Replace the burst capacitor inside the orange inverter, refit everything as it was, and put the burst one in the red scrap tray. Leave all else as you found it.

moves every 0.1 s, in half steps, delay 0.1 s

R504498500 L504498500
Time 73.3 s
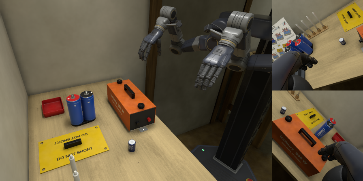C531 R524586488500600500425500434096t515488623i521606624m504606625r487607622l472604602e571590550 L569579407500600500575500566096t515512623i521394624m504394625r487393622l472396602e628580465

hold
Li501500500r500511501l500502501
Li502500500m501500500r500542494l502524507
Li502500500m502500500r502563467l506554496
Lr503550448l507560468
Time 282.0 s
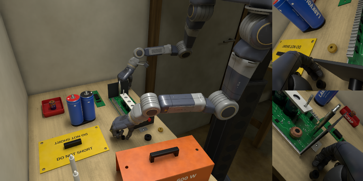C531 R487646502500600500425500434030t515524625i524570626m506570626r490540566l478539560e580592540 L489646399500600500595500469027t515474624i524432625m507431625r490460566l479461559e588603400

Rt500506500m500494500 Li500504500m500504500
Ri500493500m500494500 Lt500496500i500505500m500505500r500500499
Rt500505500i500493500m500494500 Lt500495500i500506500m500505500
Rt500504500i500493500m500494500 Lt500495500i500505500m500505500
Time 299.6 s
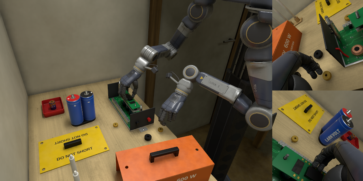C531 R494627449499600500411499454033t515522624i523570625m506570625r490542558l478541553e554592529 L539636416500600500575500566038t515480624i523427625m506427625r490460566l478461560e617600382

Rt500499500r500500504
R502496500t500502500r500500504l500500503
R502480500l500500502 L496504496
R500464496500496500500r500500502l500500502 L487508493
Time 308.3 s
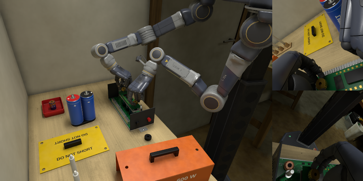C531 R486623465500600500600500499017t515529624i524561625m506561625r490543556l478542551e516565509 L502623433500600500577500564017t516471624i524438626m507439625r490458556l478459551e584601410

hold
R504504500 L504504498
R502508500 L504508498
R502510500 L504510498
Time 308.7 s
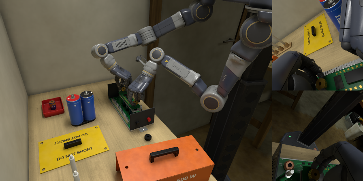C531 R486624465500600500600500499017t515529624i524561625m506561625r490543556l478542551e517565509 L502624433500600500577500564017t516471624i524438625m506439625r490457556l478459551e584601409

R502510500500508500500 L504510500500508500500
R502506500500548500500 L502508500500550500500
R504502498500592500500 L502502498500592500500
R504500498500606502500 L502500498500606500500
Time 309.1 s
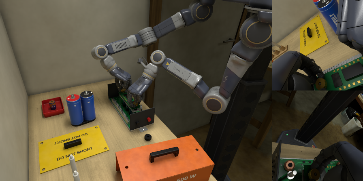C531 R486626465500600500597500475017t515529624i524561625m506561625r490543556l478542551e521570514 L502625433501600500590500543017t516471624i524438625m506439625r490457556l478459551e590603403

R502500500500602500500e558552561 L502500500500602500500
R502502500498598500500 L502500500502598502500
R502500500498598500500t503514496m500494498 L502500500502598502500
R502500500500600500500 L502500500500600500500t499486496
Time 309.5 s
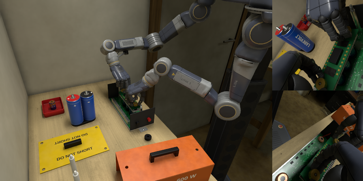C531 R486626465500600500552500415017t514529624i524561625m506561625r490543556l478542551e536582526 L502625433500600500595500468017t517470624i524438625m506439625r490457556l478459551e593603400

R502502500500602500500e592558514 L502500500500602500500
R502502500500606500500 L502500500502606500500
R502502500500612500500 L502500500502612500500
R502500500500616502500 L502500500500616500500
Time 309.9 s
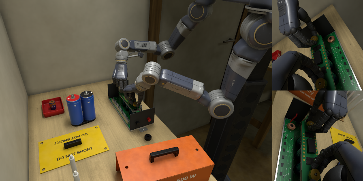C531 R486626465500600500476500403017t515529624i524561625m507561625r490543556l478542551e557595525 L502626433501600500544500410017t516470624i524438625m506439625r490457556l478459551e578601402

R502500500500614502500 L502500500500614502500
R502500500500612500500 L502500500500612502500
R504500502500608500500 L502500500500606500500
R504500502500602502500 L502500502500600500500
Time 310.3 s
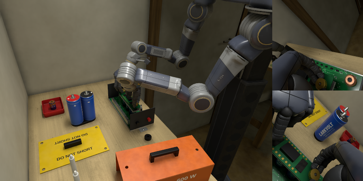C531 R486626465501600500411501454017t515529624i524561625m507561625r490543556l478542551e572602512 L502625434500600500461500408017t516470624i524438625m506439625r490457556l478459551e558592401

R502500500500576502500 L502500500500574500500e443458493
R502498500500536502500 L502500500500534500500
L502500500500508500500
R502500500502502500500
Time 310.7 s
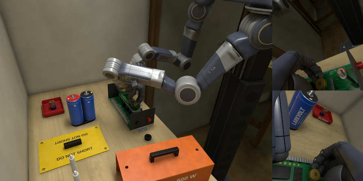C531 R486626466499600499400499497017t515529624i524561625m507561625r490543556l478542551e572602510 L502626434500600500425500433017t516470624i524438625m506439625r490457556l478459551e551586401

hold
hold
Rt503514496i498493498
Lt499487496
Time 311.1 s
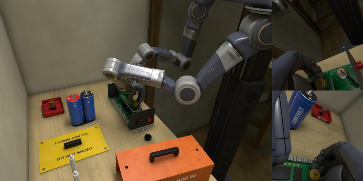C531 R486626466500600500400500497017t515529624i524561625m507561625r490543556l478542551e572602510 L502626434500600500425500433017t516470624i524438625m506439625r490457556l478459551e551586401

R502502500
hold
hold
R504500500500496500500t502511497i499495498m499496498 L502500498500496500500t499490497i499506498m500504498
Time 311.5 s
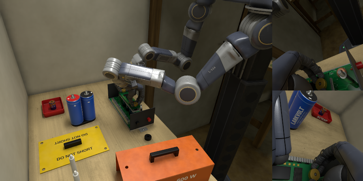C531 R486626466500600500400500497017t516529624i524561625m507561625r490543556l478542551e572602510 L502626434500600500426500433017t515471624i524438625m506439625r490457556l478459551e551586401

R504498500500486500500t501504499i500498499m500498499 L504498498500486500500t500497499i500502499m500502499
R504500498500454498500t500499500i500501500m500501500e505500510 L504498498500454500500t500501500i500499500m500499500
R504500498500422498500t499497500i500502500m501502500 L502498498500422500500t501502500i500498500m500498500
R504500498500402500500t499496500i500503500m500503500 L502500498500402502500t501503500i500496500m500497500
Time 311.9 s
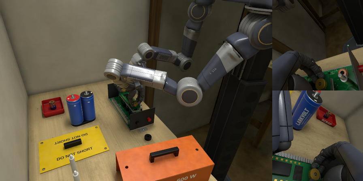C531 R486626466501600500404501473020t516528624i524563625m506562625r490543556l478542551e573602512 L502625434500600500444500417020t514472624i524437625m506437626r490457556l478459551e558591400

R504498500500390502500m500502500e449480557 L502500500500392502500t501503500
R504498500500386500500t500499500m500501500 L504500500500388500500t500501500
R502498502500384500500t500501500 L504498500500386500500i500498500m500497500r500501502l500501501
R502498500498386500500 L502498500500386500500t500499500l501502503
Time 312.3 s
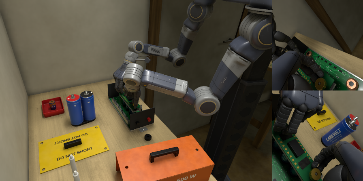C531 R486626466500600501455501411025t516525624i524566625m507565625r490543556l478542551e558595525 L502626433500600500523500403026t515475624i524434625m506435625r490457556l478459551e579601400

R500498500498388500500 L502498500500388500500r500502506l501502505
R502498498500392500500 L502498500500394500500r500501504
R502496498500398500500 L502498500500400500500
R502496498500402498500 L502500500500402502500r500500502l500500502
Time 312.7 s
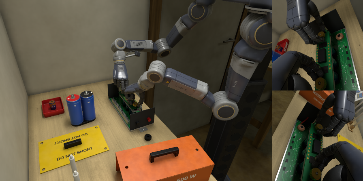C531 R486626466499600501536501407025t516526624i524566625m507566626r490543556l478542551e536582526 L502625433501600500587499451027t515474624i524432625m506433625r490459561l479461556e593603399

R502498500500402500500 L502500502500402502500
R502498500500400500500i500501500m500501500 L502500502500400500500r500500502l500500502
R502500498500396500500m500502500r500499502l500499501e436440434 L500500500500394500500r500500502l500500502
R502500498500394500500r500498504l501498502 L500498498500390500500r500500502
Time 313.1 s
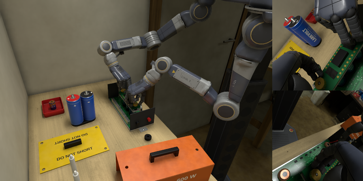C531 R486626466500600500590500457025t516526624i524566625m507566625r490543556l478542551e520569515 L502626433500600500597500524027t515474624i524432625m506432625r490459563l479461558e589603402

R502498500500426500500i500501500r500499503l500499502 L502496498500424500500r500500502l500500502
R502496500500470500500r500499506l501499505 L504498500498470500500
Rl501499505 L504500500r500501501
Rt499500500r500499505l500500503
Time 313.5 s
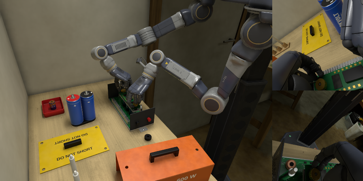C531 R486626465500600500600500500026t516526624i524567625m507567625r490541561l478540555e517565509 L502625433499600500577501564027t515474624i524432625m506432625r490459565l478461560e583602407

Rt499501500i500498500m500497500r500499504l500499503 Lt500498500i500502500m500503500
Rt499504500i500496500m500496500 Lt500496499m500502499
Rr500500501 Lt501479494i498510497m500510496r500499498l501499498
Rt501509498i499496499m499495498r500500499l501500500 Lt499500500i500503500m500502500r500499500l501500500
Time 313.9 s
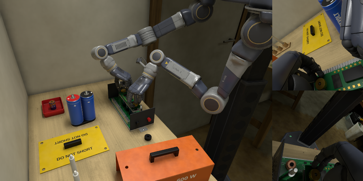C531 R486626466500600500600500500022t515528624i524565625m507564626r490540566l478539559e517565509 L502625433500600500577500564022t516472624i524434625m506435625r490460566l478461560e583601407

Rt502522493i498491497m499489495r500500497l501501498 Lt501482495i499508498m500508498r500500499l500500499
Rt503528489i498488496m499487494 Lt504465484i498516494m499516493r500500497l500500497
R504500500500502500500t503526490r500500497l501500497 L502500498500502500500t506457477i497520492m499520490l501500497
R504498500500540500500t503528489i498487496m499486494r500500497l501500498 L502500498502538500500t504463482i497516494m500516492r500500497l501499497
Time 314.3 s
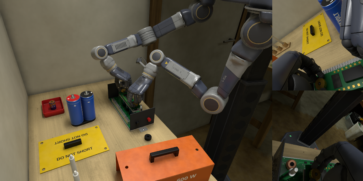C531 R486626466500600500600500499016t515531623i524562624m506563625r490540564l479540557e517565509 L502625434500600500577500564016t516469623i524438624m505438624r490460563l479461557e583601407

R504498500500586502500t503525491i498489497m500487495l501500498 L502500498502586498500t503468485m500515493r500500497l501499498
R504500500500604502500t502522492i498491497m500489496r500500497l500500498e546546568 L502500498500606500500t502474489i497512496m500512495l500500498
R504500500500602500500t502518495i499493498m500491497l500500498 L502500500500604502500t501480494i499509498m500509497r500500497l500500498
R502500500498600500500t501512497i499496499m500494498r500501497l500500498 L502500498500598502500t500488496i499506498m501505498l500500498
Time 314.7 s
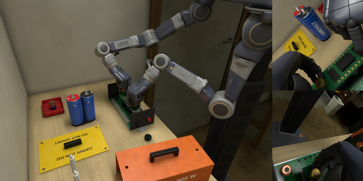C531 R486626466499600501582501442017t514531624i523562625m506563625r490540560l479539554e526575521 L502626433501600500600499508016t516468623i523437625m505438624r491460560l479460554e593603399

R502500500498598500500t501509498i500498499m500496498r500501497l500501498 L502500498502598500500t499491498i499504499m501504499r500499497l500499498
R502500500500598500500t501506499i500499500m500497499e583556535 L502500500502600500500t499494498i499503499m500503499l500499498
R502500500500604500500t501504499i500499500m500497499r500501499l500501499 L502500500502604502500t499495499i500502500m500503499r499499499
R502500500500608502500t501505499r500502500l500501500 L502502500500608502500t499493498i500503499r499498499l500499499
